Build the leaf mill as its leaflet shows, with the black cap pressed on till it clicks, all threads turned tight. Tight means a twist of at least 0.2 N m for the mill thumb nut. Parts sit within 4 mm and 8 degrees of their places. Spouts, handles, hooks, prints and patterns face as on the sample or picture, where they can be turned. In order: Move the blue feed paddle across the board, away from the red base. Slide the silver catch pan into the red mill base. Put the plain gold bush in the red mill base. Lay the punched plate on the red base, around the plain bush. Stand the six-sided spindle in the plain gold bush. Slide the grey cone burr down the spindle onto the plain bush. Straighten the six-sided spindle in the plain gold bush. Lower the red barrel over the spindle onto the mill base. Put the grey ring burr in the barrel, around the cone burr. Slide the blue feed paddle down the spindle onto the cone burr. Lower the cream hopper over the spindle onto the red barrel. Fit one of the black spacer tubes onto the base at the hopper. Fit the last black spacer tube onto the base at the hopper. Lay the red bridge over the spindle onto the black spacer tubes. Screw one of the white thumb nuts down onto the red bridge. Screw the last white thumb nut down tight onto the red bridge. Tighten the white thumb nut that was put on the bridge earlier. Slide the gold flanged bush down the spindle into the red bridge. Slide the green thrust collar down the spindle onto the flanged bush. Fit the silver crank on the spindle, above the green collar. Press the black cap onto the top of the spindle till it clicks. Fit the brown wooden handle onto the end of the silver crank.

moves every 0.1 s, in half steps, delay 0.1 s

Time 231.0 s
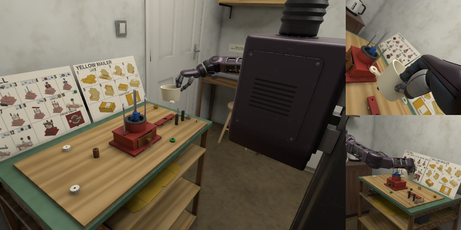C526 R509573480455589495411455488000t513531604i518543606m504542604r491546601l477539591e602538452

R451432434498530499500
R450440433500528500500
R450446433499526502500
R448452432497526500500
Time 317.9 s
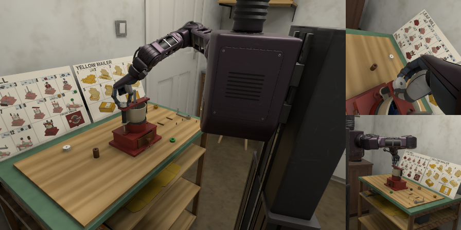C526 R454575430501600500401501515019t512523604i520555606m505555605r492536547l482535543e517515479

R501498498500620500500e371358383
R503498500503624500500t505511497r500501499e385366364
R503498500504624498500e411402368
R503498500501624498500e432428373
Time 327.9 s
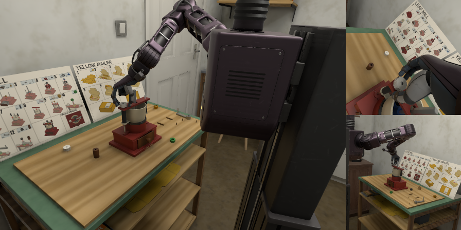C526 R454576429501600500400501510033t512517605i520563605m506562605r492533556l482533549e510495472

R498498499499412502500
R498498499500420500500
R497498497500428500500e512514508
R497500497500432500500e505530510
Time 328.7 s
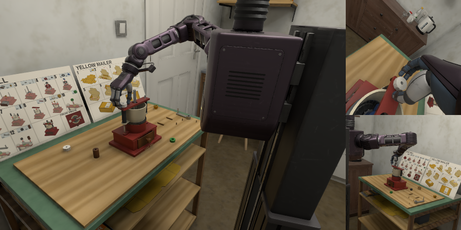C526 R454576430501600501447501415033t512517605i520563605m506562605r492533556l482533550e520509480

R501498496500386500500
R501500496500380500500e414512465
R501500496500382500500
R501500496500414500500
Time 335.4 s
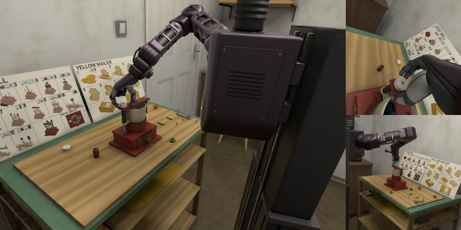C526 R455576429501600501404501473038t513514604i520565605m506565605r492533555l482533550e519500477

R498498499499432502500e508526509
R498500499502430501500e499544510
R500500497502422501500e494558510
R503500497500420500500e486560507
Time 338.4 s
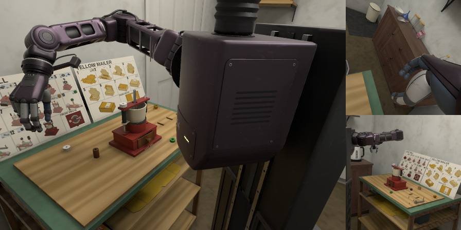C526 R420561358500600500504500400038t513514604i520565605m506565605r492533555l482533550e457509433

hold
hold
hold
R500500494
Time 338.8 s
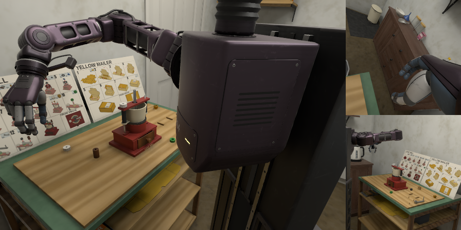C526 R420561357500600499505500400038t513514604i520565605m506565605r492533555l482533550e456509432

hold
hold
hold
R496504517500504500500t500491500i500508500m499508500
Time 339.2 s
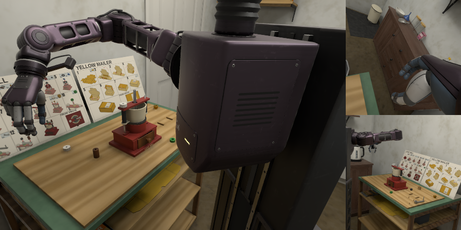C526 R420561356500600500505500400038t513514604i520565605m506565605r492533555l482533550e456509431

R487512539500508500500t500490500i500509500m499509500
R478528563500512500500t500492500
R472542579500514500500m500503500
R468554589500518500500
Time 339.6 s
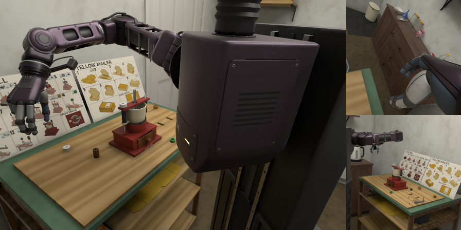C526 R417564363500600499501499400055t513506604i520573605m505573605r492533555l482533550e459512435

R467558590502518501500
R468560589502518501500
R470560587502518501500e519514511
R470560587500518500500e511514509
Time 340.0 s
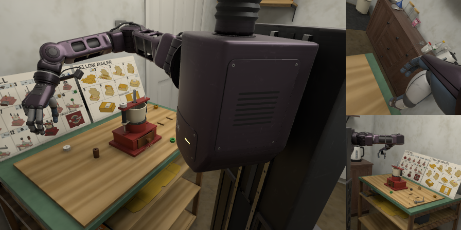C526 R410575381500600499489499401057t513505604i520574605m505574605r492533555l482533550e465518440

R467560588500518500500
R468564586503518500500
R468564586502518501500
R469564585502518501500
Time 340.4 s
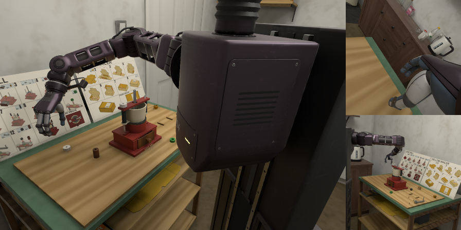C526 R404587399500600499476499403057t513505604i520574605m505574605r492533555l482533550e466522441

R471564583502518501500
R472566576502518501500
R475564566502516501500e471548478
R485554542502510501500e482548482
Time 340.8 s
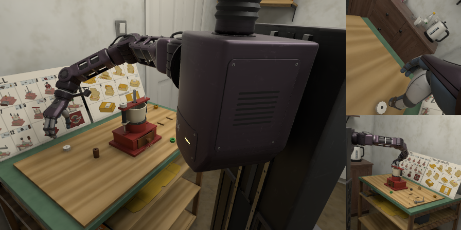C526 R398601416500600499465499406057t513505604i520574605m505574605r492533555l482533550e462527438

R495540522e490540487
R499522504502502501500
hold
hold
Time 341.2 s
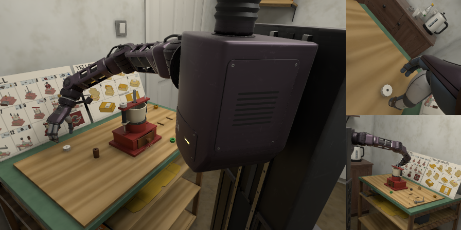C526 R395610422500600500460499408057t513505604i520574605m505574605r492533555l482533550e460535435

R501498498500500500500
hold
hold
R503498497
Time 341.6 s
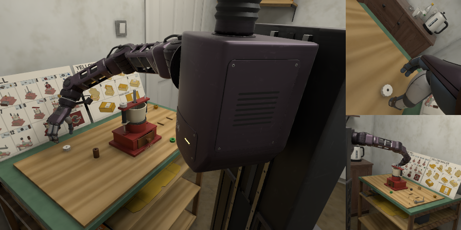C526 R395610422500600500460500408057t513505604i520574605m505574605r492533555l482533550e460535435

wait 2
R503516500t500506500i500495500m500495500
R503536500
R504550498t500506500i500495500m500495500e492542482
R504550498t500505500i500495500m500495500e494546482
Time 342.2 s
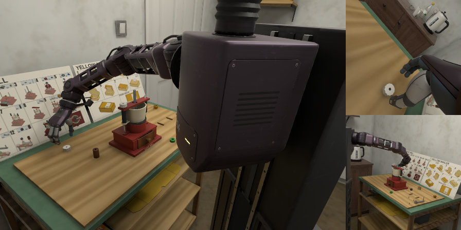C526 R396613422500600500460500408049t513508604i520570605m505570605r492533555l482533550e459537434

R504546498t500504500i500495500m500495500e493544481
R501534498t500504500i500495500m500495500e493536481
R501520498t500504500i500495500m500495500
Rt500504500i500495500m500495500
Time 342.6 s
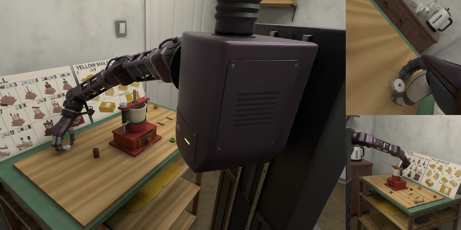C526 R396622422500600499460499408038t513514604i520564605m505564605r492533555l482533550e458545430

Rt500504500i500495500m500495500
Rt500504500i500495500m500495500
Rt500504500i500495500m500495500
Rt500504500i500495500m500495500
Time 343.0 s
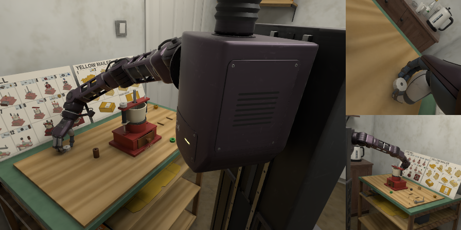C526 R396623423500600500460500408027t513518604i520558605m505558605r492533555l482533550e457546430

Rt500504500i500495500m500495500
Rt500499500m500495500
Rt500503499i500498499m500499499
Rt501509498i499497499m500498498r500500498l500500499
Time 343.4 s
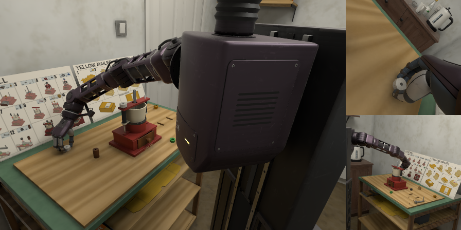C526 R396623423500600500460500408022t513519605i520554606m505554606r492533555l482533550e457546430

Rt501515497i499496499m500497498l500500498
Ri499495499m500495498r500500497
Ri499493498m500494498l501500498
R503488497r500500498l501500498
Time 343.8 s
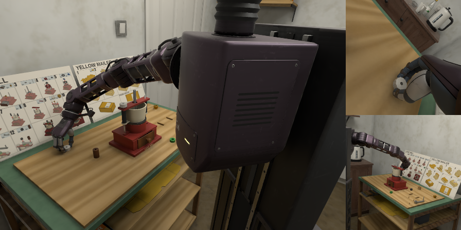C526 R396623423500600500460500408020t513522604i520555606m505554605r492533553l482533548e457546430

R504470498r500500498
R503450500r500500498l500500498
R503436500
R501438498r500500498l500500498
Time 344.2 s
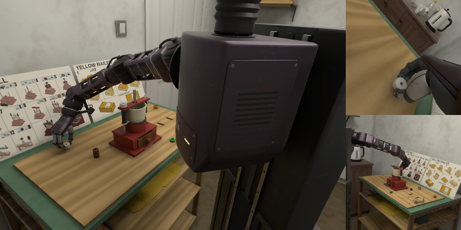C526 R396618423499600500460500408019t513522604i520554606m505554605r492533551l482533546e459542433

R501450498
R501470498
R501484498r500501499l500501499
hold
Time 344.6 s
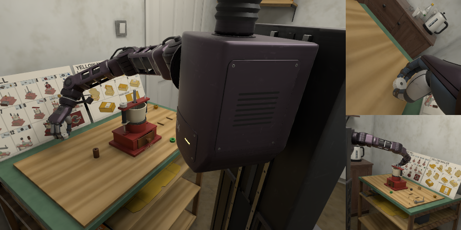C526 R396609423499600500460500408019t513522604i520554606m505554605r492533549l482533544e462537436

hold
hold
R503500497r500501499l500501499 B497497495
B489489482
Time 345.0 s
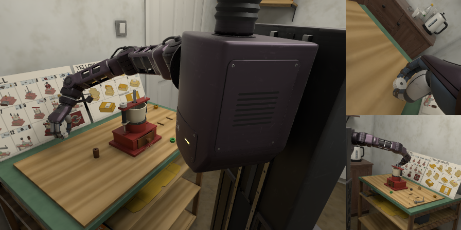C526 R396608423500600500460500408019t513522604i520554606m505554605r492534548l482535543e462536437

B479478464
B470470448
Rr499501499 B465466441
B467467444
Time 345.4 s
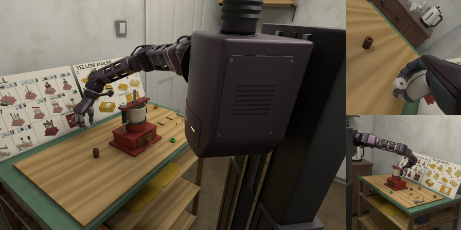C526 R414608450500600500450500414019t513522604i520554606m505554605r492535548l482535543e478536453

B473473454
B483483470
B492492486
B494490486
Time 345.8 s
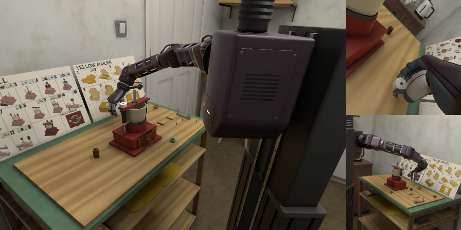C526 R436608476499600499440499420019t513522604i520554606m505554605r491536547l482535543e502536473

B489479471
B481466453
B476458443
B474457442
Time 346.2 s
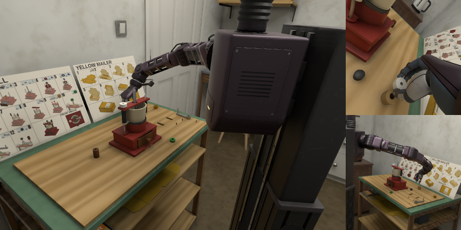C526 R452608496500600500432500427019t513522604i520554606m505554605r491536547l482535543e516537485

B478463450
B485474465
B494488483
hold
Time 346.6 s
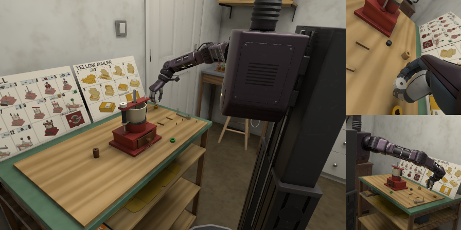C526 R481608523499600500423499436019t513522604i520554605m505553605r491536547l482535543e544536504

hold
hold
hold
hold
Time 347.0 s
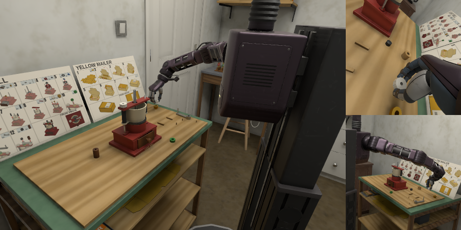C526 R479608522500600500423500436019t513522604i520554606m505553605r491536547l482535543e545536505

hold
hold
R499480480500492500500
R496462462500484500500
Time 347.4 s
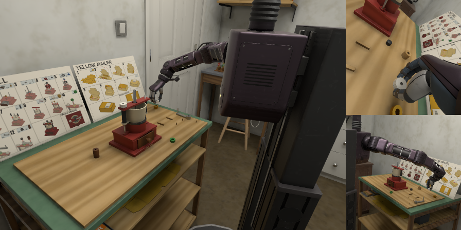C526 R479608522500600500423500436019t513522604i520554606m505553605r491536547l482535543e545537505

R492444435500476500500
R491436416500472500500
R489430403500468500500
R487430399500466500500
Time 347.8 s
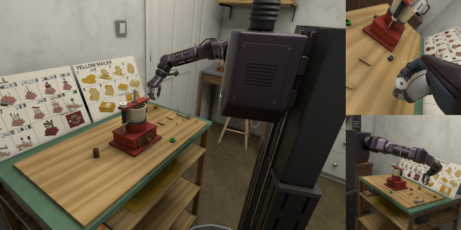C526 R478597509499600500435500424019t513522604i520554606m505553605r491536547l482535543e548532506

R487434399500464500500
R487436396498464499500
R485436395498464499500
R485438395498466499500t500512497m500495499e466484497
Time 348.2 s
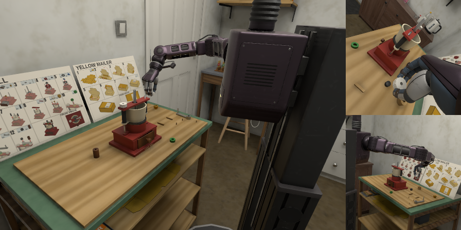C526 R475584489500600500456500410019t513522604i520554606m505553605r491536547l482535543e548529506

R486440393500466500500
R488440395500466500500
R488444397498466499500t502512497i499492498m500498499
R487454405498470499500
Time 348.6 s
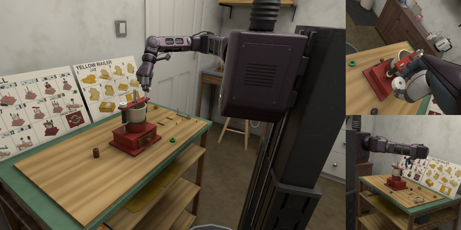C526 R472572468500600501478501402018t511522604i520554606m505552605r491536547l482535543e540526505

R490470423500476500500
R494484445500484500500
R498494472
R501498490497496500500
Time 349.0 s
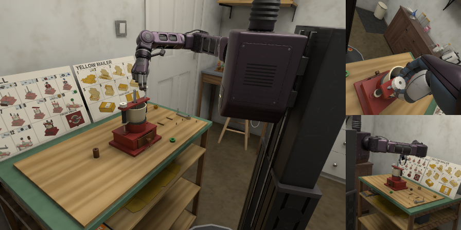C526 R470567455500600501493501400018t512523604i520554606m505552605r491536547l482535543e530525502

hold
Rt503511497
hold
R501506498
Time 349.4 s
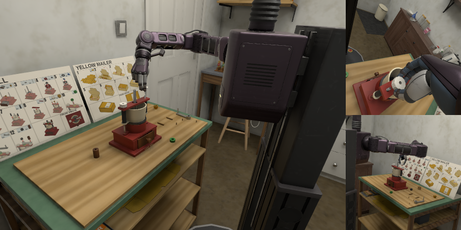C526 R470567454500600499494499400018t512523604i520554606m505552605r491536547l482535543e530525502

R503518503497500500500
R503526505494500500500
R502524504e504506501
R500518500e506498502
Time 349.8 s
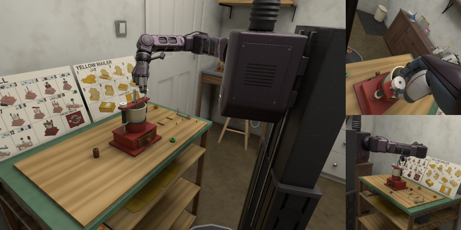C526 R471571455500600497494497400018t512523604i520554606m505552605r491536547l482535543e531527502

R500516497
R501514496
R500514497
R501512498
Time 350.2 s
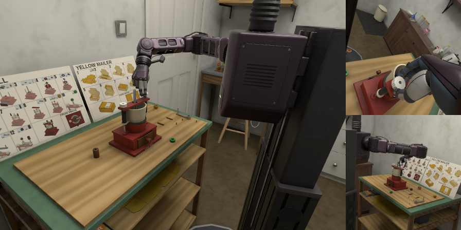C526 R470574455500600497494497400018t512523604i520554606m505552605r491536547l482535543e531527502

hold
Rt503511497i498491497
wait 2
R505498497503500500500
R510494495506508500500
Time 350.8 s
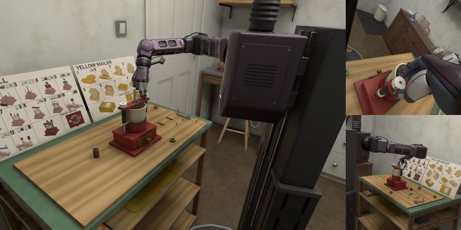C526 R470575455500600497494497400018t513523604i520554606m505552605r491536547l482535543e531528502

R508496497506546500500
R505496497503586500500
R507496498500606500500
R505496497500608500500t506512497
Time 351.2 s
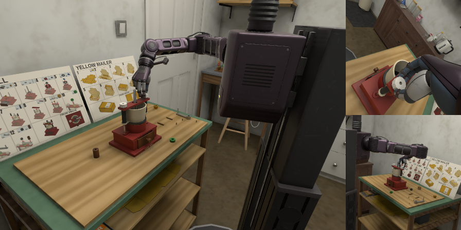C526 R471575455500600500466500406018t511522604i520554605m505552605r491536547l482535543e537526504

R504496495500606500500
R505496494500604500500
R505496494499606502500
R505496494499612502500e471500494
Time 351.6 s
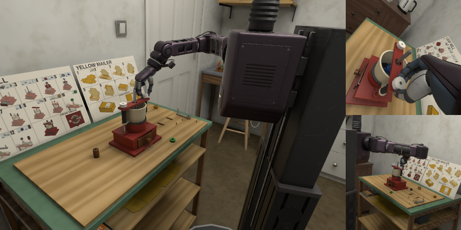C526 R471575456501600501412501452018t512523604i520555606m505553605r491536547l482535543e545526506

R504496493499602502500
R502494491500580503500
R502496491500560503500e452492488
R501496490500550500500
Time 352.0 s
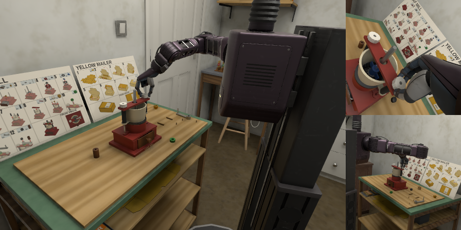C526 R471575456500600500401500516018t512523604i520555606m505553605r491536547l482535543e537526505

R501496490498550499500e442424479
R501498490498560499500e422366456
R501496493500572500500e406340425
R500496494503584500500t507510498i499490497e407360406
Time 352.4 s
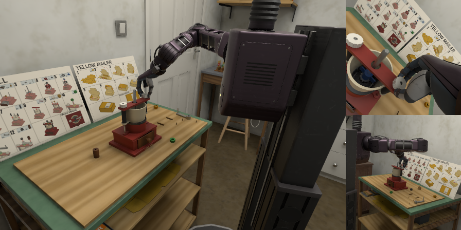C526 R472575455500600499414501550018t511523604i520555606m505554605r491536547l482535543e525513500

R500496494501598498500e410390390
R501496496501608498500e420410381
R501496496501616498500e431422375
R500496494502612501500e449452400
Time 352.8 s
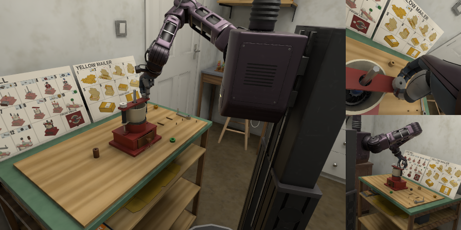C526 R472575456500600499460501592018t512523604i520555606m505553605r491536547l482535543e508489479

R497494495502574501500
R497496497502532501500
hold
hold
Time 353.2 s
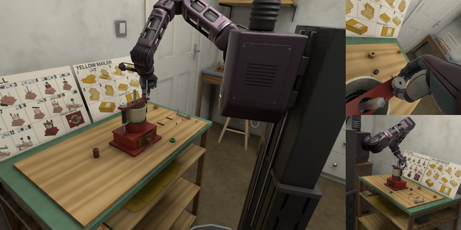C526 R472575455500600500512500599019t513522605i520555605m505552605r491536547l482535543e501484467

hold
Rt503506499i499495499m500499500
Rt500499500i500499500m500499500
Rt500498500i500502500m500502500
Rt500496500i500504500m500504500
Rt500494500i500507500m500510500r500500501l500500501
Rt500496500m500510500r501497503l501498503
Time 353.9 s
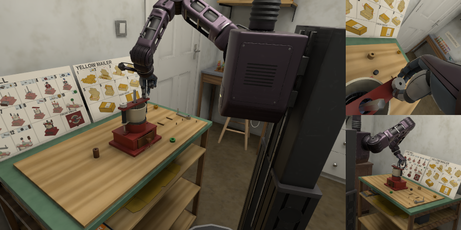C526 R472575455500600500512500599023t513520605i520557606m505555605r491536547l482535543e500484466

Rm500506500r500499505l500499503
Rm500501500r500499503l501498505
Rt500501500r500500502l500499503
Rr500500502l500500502
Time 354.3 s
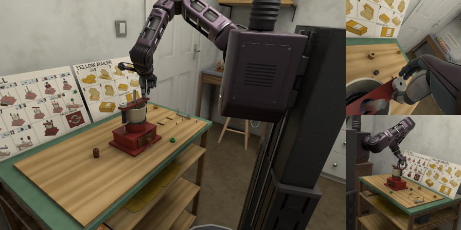C526 R471575455500600500512500599034t513516605i520562606m505563605r492534551l482534545e500484466

R501500498500476500500l500500501
R501500498500432500500r500500502l500500501
R501498498500396500500r500500502l500500501e542498552
R503498497500380500500e560516583
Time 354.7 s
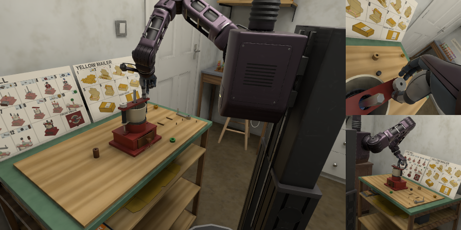C526 R471575455500600500493500600033t513517605i520563606m505562605r492534553l482533548e502483468

R503500497500380500500r500500502l501500501e577540606
R500498497499380502500e598556613
R500498497499380502500e614568609
R501498496500380500500e621574596
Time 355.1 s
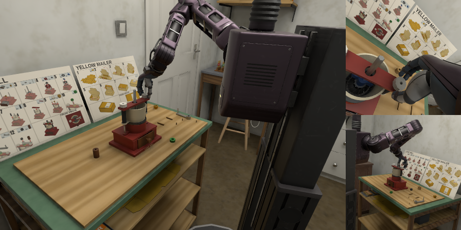C526 R472575455501600500422501562033t513517605i520563606m505562605r492534555l482533550e517489487

R500500497502386501500
R498500499499398502500
R500500497499408502500
R500498497499418502500
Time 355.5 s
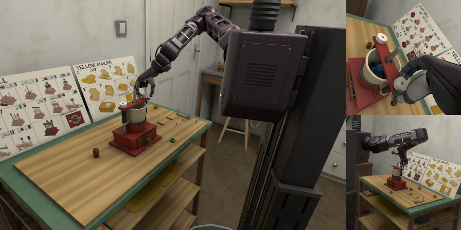C526 R472575455501600500401501489033t513517605i520563606m505562605r492534556l482533550e536500501

R498498499500424503500e516522509
R497498500502428501500e503534508
R498498499502424501500e493548508
R500500497500414500500e482554506
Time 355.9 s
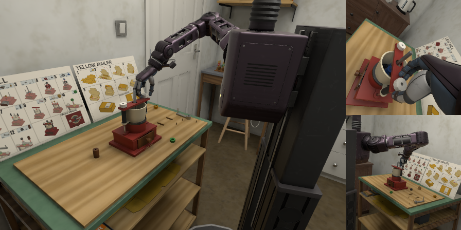C526 R472575455500600500420500440033t513517605i520563606m505562605r492534556l482533550e541506503

R501500496500406500500
R501500496500394500500
R501498496500384500500
R501498496498380499500e417504468
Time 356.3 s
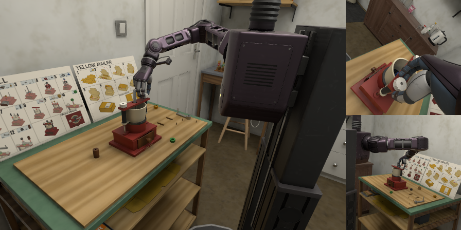C526 R472575455500600501470501404033t513517605i520563606m505562605r492534556l482533550e534513503

R501498496500382500500
R501500496500416500500e438496468
R503500497500460500500
hold
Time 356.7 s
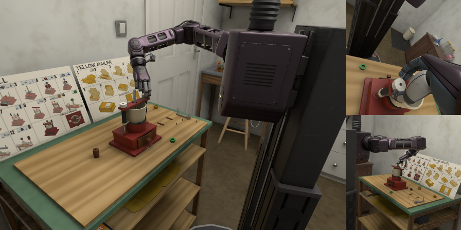C526 R471575455500600500543500410033t513517605i520563606m505562605r492534556l482533550e518514496

hold
hold
Rt500506500i500493500m500495500
hold
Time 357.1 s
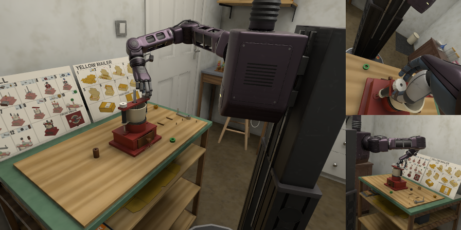C526 R472575455500600500547500412033t513517605i520563606m505562605r492534556l482533550e517514496

Rt500506500i500493500m500494500
Rt500500499i500493500m500494500
Ri500493499m500494499
Rm500494499
